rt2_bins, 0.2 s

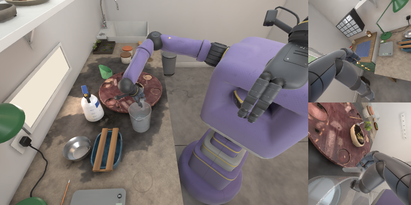R 386 -470 131, -17 36 -92, -78 -62 -10, 39, tips 18 14 106, 26 69 106, 7 69 106. L 478 -5 523, 0 0 -100, -100 0 0, 83, tips 17 11 104, 26 -92 107, 7 -92 107. Camera 792 -12 740, -53 -47 -71, -68 74 1

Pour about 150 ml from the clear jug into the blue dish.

0 131 128 149 129 128 135 180 128 128 128 128 128 128 128 128 128 128 128 128 128 128 128 0 128 128 128 128 128 128 128 128 128
